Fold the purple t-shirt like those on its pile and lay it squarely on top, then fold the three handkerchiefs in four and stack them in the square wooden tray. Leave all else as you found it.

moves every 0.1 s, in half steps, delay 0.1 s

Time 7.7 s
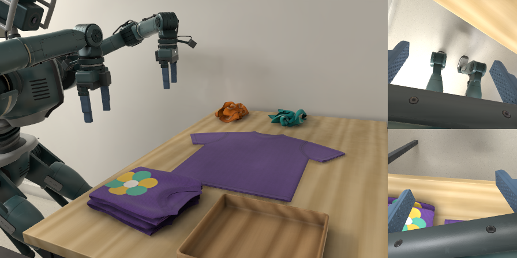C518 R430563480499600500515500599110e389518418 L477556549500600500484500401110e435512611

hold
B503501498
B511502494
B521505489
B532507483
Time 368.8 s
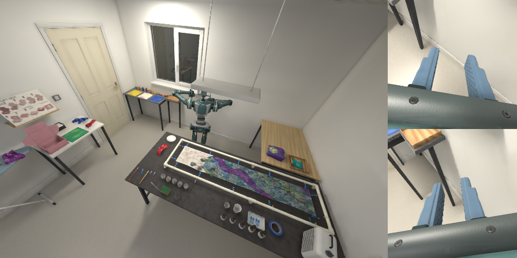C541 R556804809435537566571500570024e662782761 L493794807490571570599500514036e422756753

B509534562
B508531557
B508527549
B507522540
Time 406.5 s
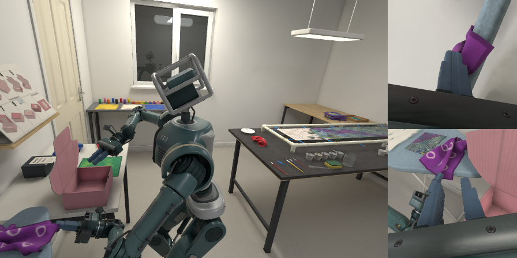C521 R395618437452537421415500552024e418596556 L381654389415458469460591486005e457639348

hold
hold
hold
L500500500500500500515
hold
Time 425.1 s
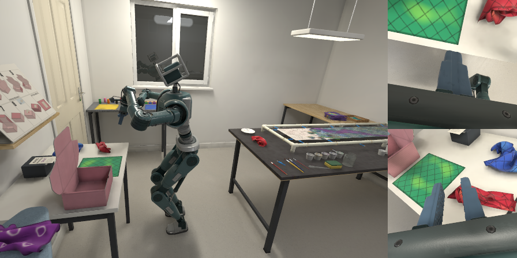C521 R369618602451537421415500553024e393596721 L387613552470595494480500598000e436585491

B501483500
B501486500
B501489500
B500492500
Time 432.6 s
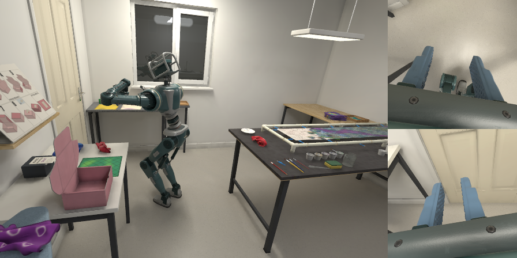C521 R353619740415537463460500592024e442596826 L340618693466593514540500592051e343587617

B510478472
B508482476
B507486482
B505490487
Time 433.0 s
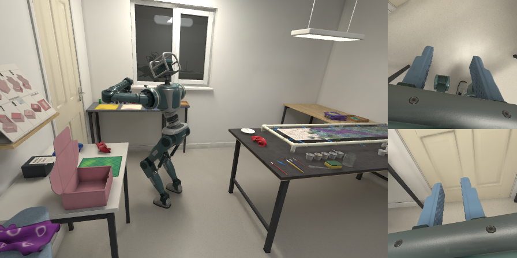C521 R358619758412537470467500594024e452596836 L340618712467593517547501588051e337587634

B503494492
B502498495
B506500493
B514500484
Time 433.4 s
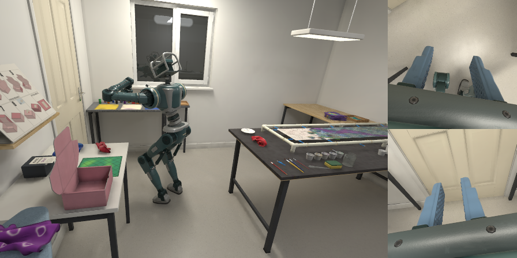C521 R359618762412537472470500595024e454596838 L341618717467593518549500587051e335587638

B523498471
B532497460
B540496451
B547495443
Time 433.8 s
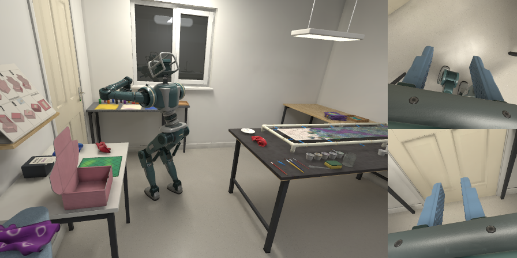C521 R356618777409537480479500598024e458596844 L333618733469593521557500582051e318587658

B553494435
B558493429
B561493425
B564492421
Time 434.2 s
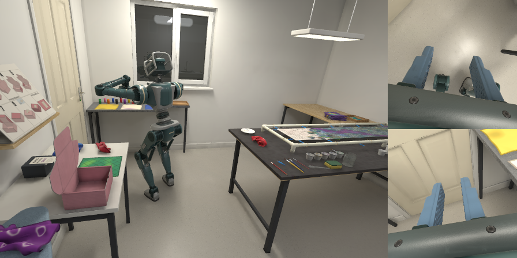C521 R353618808407537499498500600024e467596854 L323618769474593527572500569051e292587702

B564492420
B564492419
B563492421
B561493425
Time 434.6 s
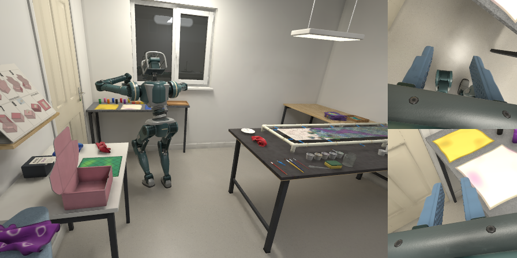C521 R358618841409537518519500598024e477596861 L320618810480593532585500552051e278587742

B557493430
B552494436
B545495443
B539496452
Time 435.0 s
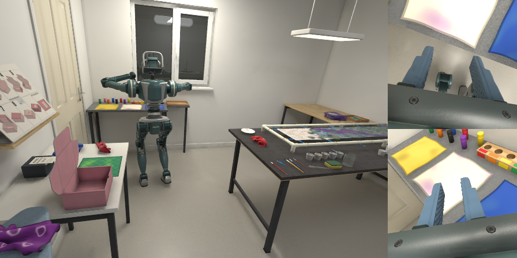C521 R369619873415537537539500592024e490596867 L325618850487593535594500533051e270587793

B531497461
B522499472
B513500483
hold
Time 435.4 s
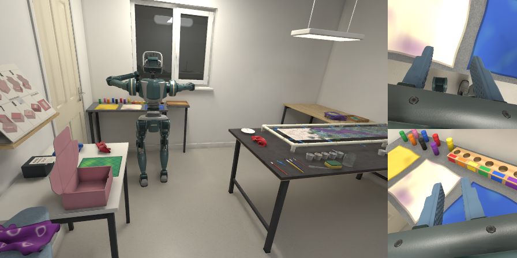C521 R379619890420537547550500586024e498596869 L333618873491593536598501522051e271587823

hold
hold
hold
hold
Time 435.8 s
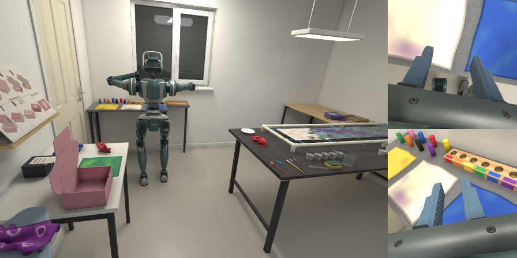C521 R380618890420537548551500586024e499596869 L333618874492593537598500521051e271587825

R510502503499494489503 L506510505496514502500
R519504508497488478504 L513518513495526504500
R523506510495486474500 L516522515494530505500
R522508507495484474500 L516522515494532505500
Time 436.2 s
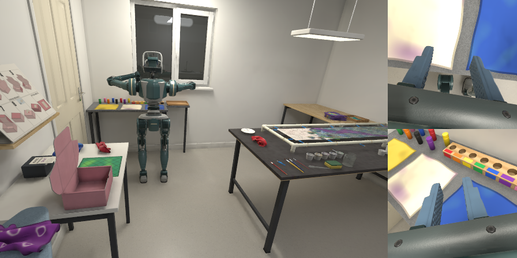C521 R382619892422546543546496589028e501589867 L335621876495594535600503508051e272589827

R524508508495484474500 L515522514492532504500
R521510509495486474504 L515522514492532504500
R521514509496486472500 L516524515494532505500
R521514509495484471500e488468503 L516524515494530505500
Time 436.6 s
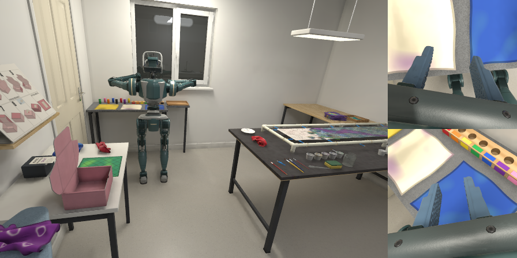C521 R387621893429562533535491593032e501581866 L338626879499595530599506484051e273591829

R521514509494484472500e486472505 L515522514494530505500
R518514509495486474504 L515522514492532504500
R518518509495486474500 L515522514492532504500
R518518509496484472500 L517522513494532505500
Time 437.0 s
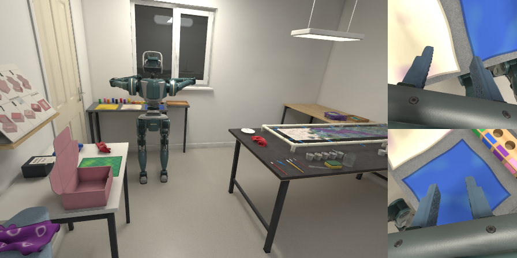C521 R392624895440576523522489597036e498577867 L342630882503597524592507461051e276594833

R518518509497486475500 L517522513494530505500
R517518508496488476503 L515522514494530505500
R517522511496488476500 L515522514492530504500
R516524512496486476500 L516522515492532504500
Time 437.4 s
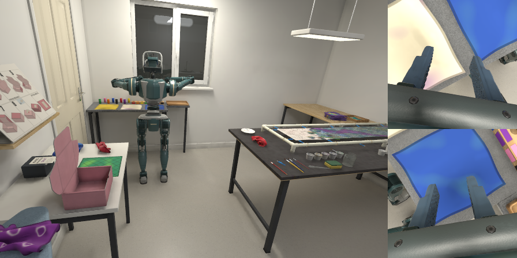C521 R395628897453587514509489599039e493575870 L345635885504598519580508441051e279596837

R516526512497488478500 L516522515494532505500
R517528511497488478504 L515522514494530505500
R517530511497488478500 L516522512494530505500
R516532512496488476500 L515524514492532504497
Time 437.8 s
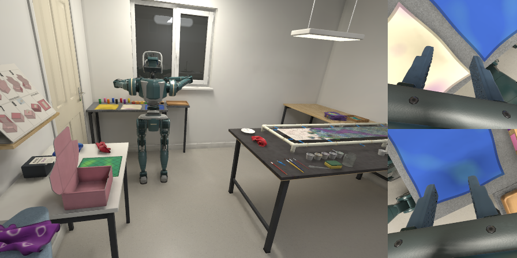C521 R399634900467594508498491600043e488575873 L348640888504599512564507424051e284597841

R513534513496488476500e465496519 L516522515492532504500e521500522
R513536513496486476503e464494517 L516522515494532505500
R515536514497486478500 L515520514494530505500
R515538514497488478500 L516522512494530505500
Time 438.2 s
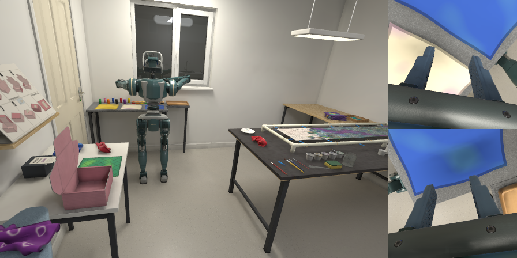C521 R402641903484599503487495599046e480574877 L352645891503600506544504410048e289598846

R513540513497488478500 L515522514494530505500
R510538513497488478500 L515522514494530505500
R507524508498492486500 L508514509496518502500
R503508502501498496503 L503504502
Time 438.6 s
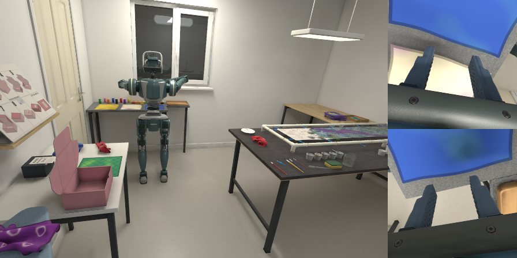C521 R404649905500600500477500597046e473576881 L355649894500600500523500403048e294599849

L500498500500500500500
hold
L500500500
hold
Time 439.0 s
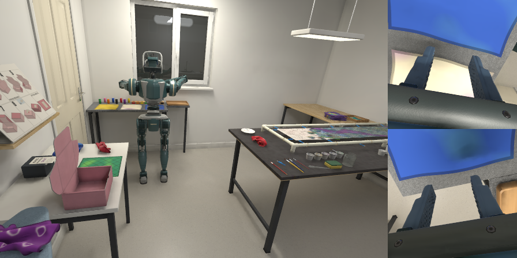C521 R405650905500600500477500597049e474576880 L355649894500600500523500403048e294599850

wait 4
R499500502
hold
hold
hold
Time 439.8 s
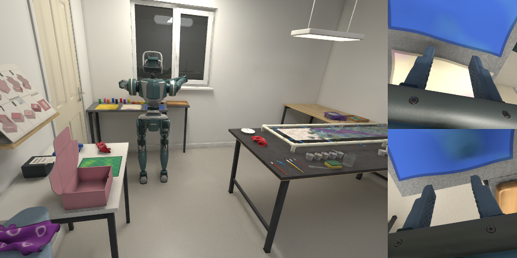C521 R405650906500600500477500597049e473576880 L355649894500600500523500403048e294599850

R498530499500500500497 L502530501
R497558500 L500560503
R497570500 L500572503
R497562500 L500562503500500500497
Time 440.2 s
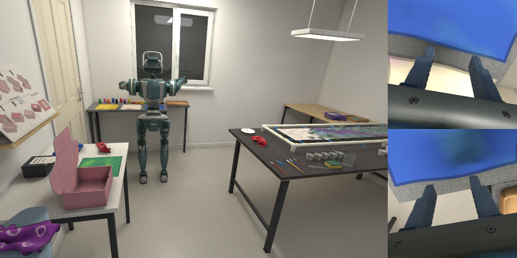C521 R404659906500600500477500597046e472580882 L355659894500600500523500403048e294604849

R498554499 L502554501
R500548500 L502548501
R499540502500500500497 L500540503
R498534499e489510504 L500532500
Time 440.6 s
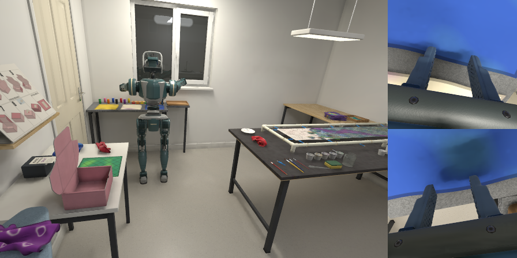C521 R404670905500600500477500597043e470586883 L355670895500600500523500403045e296610849

R500526500 L500524500
R500520500 L500518500
R500518500 L500516500
R500516500 L500514500
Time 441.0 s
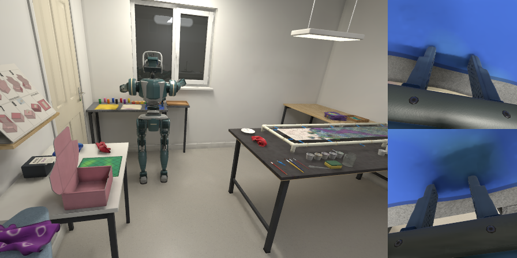C521 R404675905500600500477500597043e469588884 L355674895500600500523500403045e296612849

R500510500 L500510500
R500506500 L500506500
Le499494502
hold
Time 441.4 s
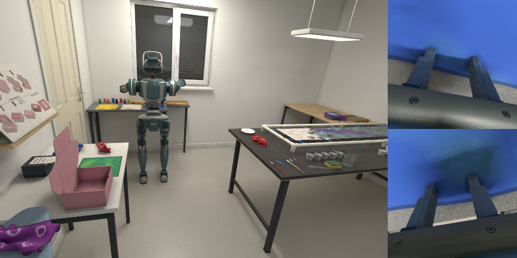C521 R404677905500600500477500597043e468589884 L355676895500600500523500403045e296612849

hold
hold
R500502500 L500502500
R500504500 L500504500
R500504500 L500506500
R500506500
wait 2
R500506500500500500495 L500506500500500500493
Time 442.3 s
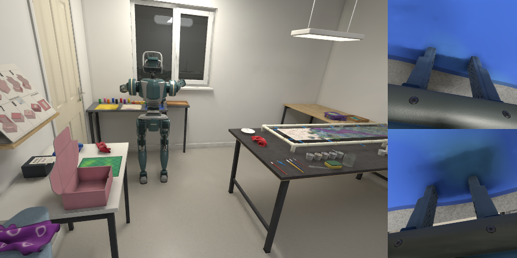C521 R404677905500600500477500597043e468589884 L355676895500600500523500403045e296612849

hold
hold
hold
R499506504502500501493 L499506502500500500494
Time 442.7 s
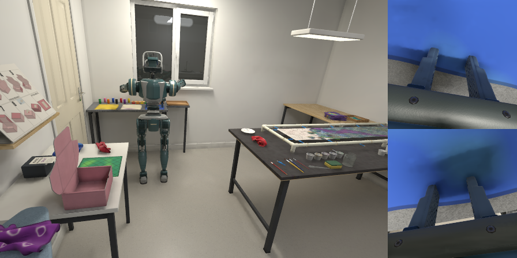C521 R404677905500600500477501597039e468589884 L355676894500600500523500403038e296612849

hold
hold
hold
R498504506502500501493 L499506502499500502494
